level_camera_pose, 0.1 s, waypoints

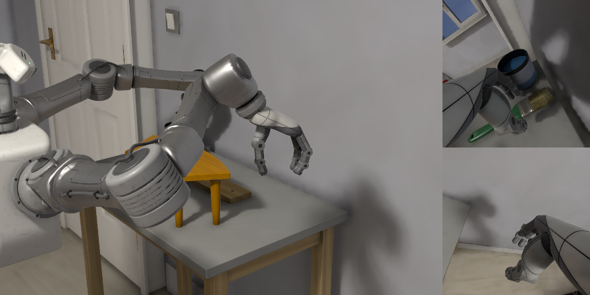R 114 478 1210, 0 100 0, 98 -1 19, 53, tips 13 16 134, 25 85 136, 7 86 135, -11 86 131. L -127 711 2010, 7 99 8, 75 0 -66, 54, tips 13 -16 134, 26 -85 136, 7 -86 135, -11 -43 71. Base. Camera 745, -1 34 94, 100 2 0
R529619553500600500598499519053t500500500i500500500m500500500r500500500 L468678752507599508575500434054t500500500i500500500m500500500r500500500 B500500500

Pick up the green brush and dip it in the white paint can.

R528619553500600500598499519053 L468682752506599508576500435054
